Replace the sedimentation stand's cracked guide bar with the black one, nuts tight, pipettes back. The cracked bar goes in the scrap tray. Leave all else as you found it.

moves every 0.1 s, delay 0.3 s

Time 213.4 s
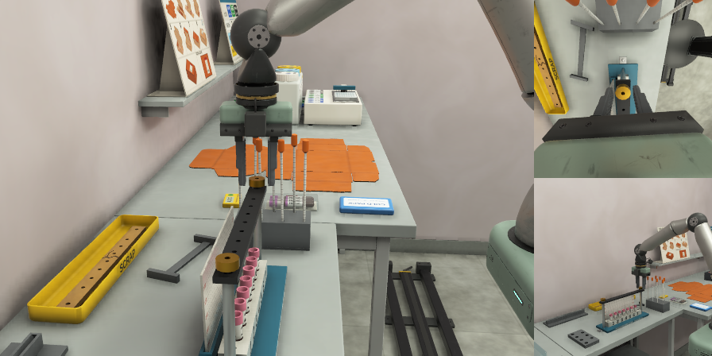C517 R494568464500600500598500517036e575471475

R500499500500460500500
R500500500500481500500
hold
hold
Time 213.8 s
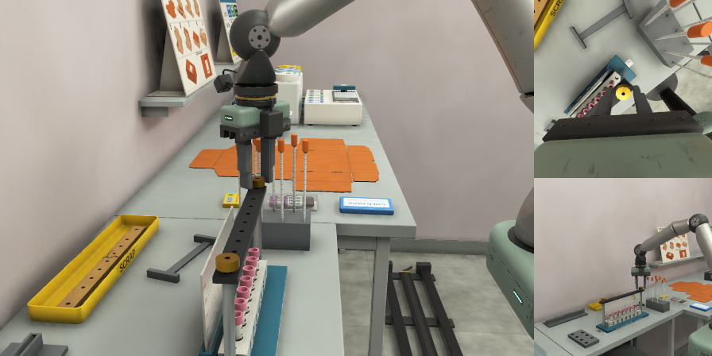C517 R494568464500600500558500581036e575472480

R501500500500500500486
hold
hold
hold
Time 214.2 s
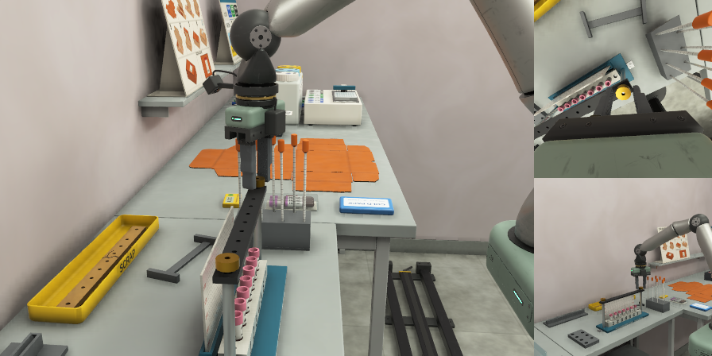C517 R494568464500600500550500587036e575472480

R500500500499512500500
R500500500500534500500
R500500500500548500500
R500500500500552500500
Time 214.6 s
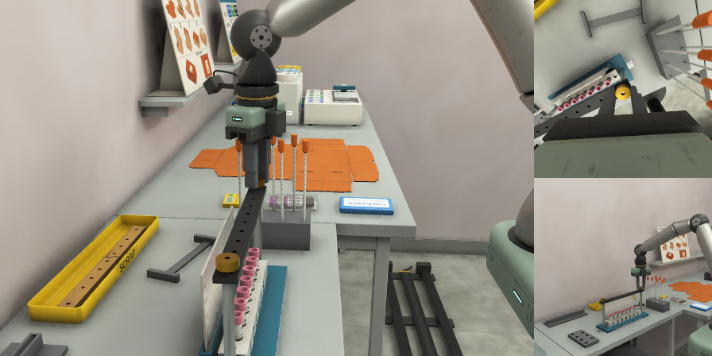C517 R494569464500600500552500586026e575472480

R500500500500553500500
R500500500500553500500
R500500500500553500500
R500500501500553500500
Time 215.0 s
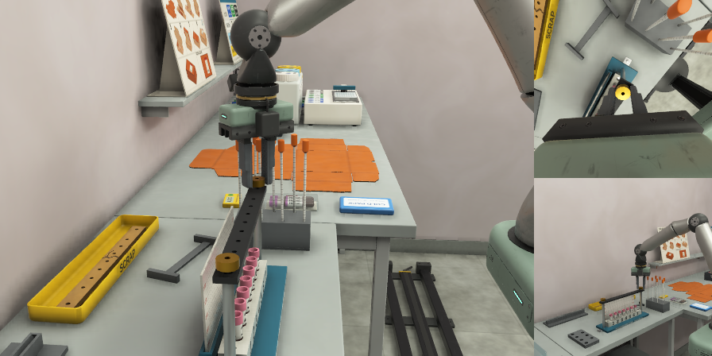C517 R494569464500600500595500531026e575471475

R500500501500552500500
R500500500500553500500
R500499500500553500500
R500499500500553500500
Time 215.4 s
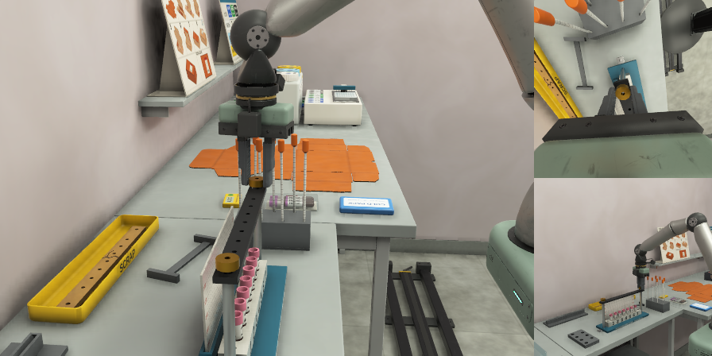C517 R494569464500600500588500453026e575471470

R500499500500552500500
R501499500500553500500
R501499500500553500500
R501499500500553500500
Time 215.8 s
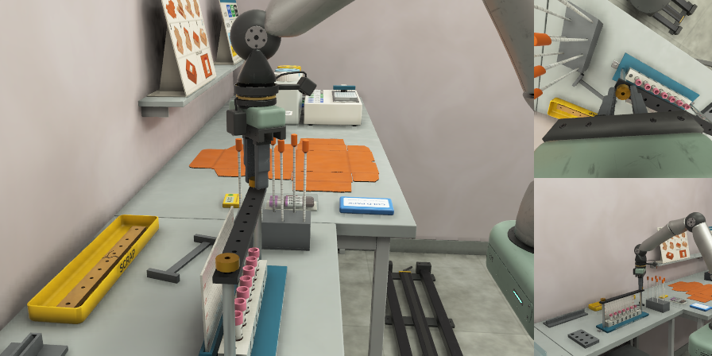C517 R494569464500600500527500404026e575471466

R501499500500553500500
R500499500500552500500
R500499500500552500500
R500499500500553500500
